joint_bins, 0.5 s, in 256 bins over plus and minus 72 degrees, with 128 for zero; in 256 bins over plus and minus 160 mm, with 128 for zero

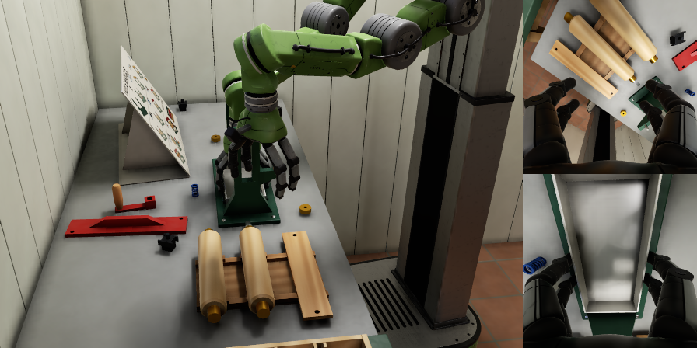R joints -28 15 27 34 153 90 8, 500 23 35, 0 0 -100, -99 13 0, 100, tips 18 -58 148, 18 58 148, -18 58 148, -18 -58 148. L joints 18 -1 64 40 133 130 -121, 523 343 224, -2 -1 -100, 56 -83 0, 100, tips 18 59 147, 18 -57 147, -18 -57 147, -18 57 147. Torso joints 833. Base. Camera 747 1269 763, -20 -85 -49, -97 24 -1

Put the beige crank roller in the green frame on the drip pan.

128 118 142 136 121 144 122 225 128 123 128 128 132 127 128 132 127 128 125 128 139 165 76 120 149 92 206 150 128 118 128 128 135 128 128 135 128 128 121 128 128 128 128 128
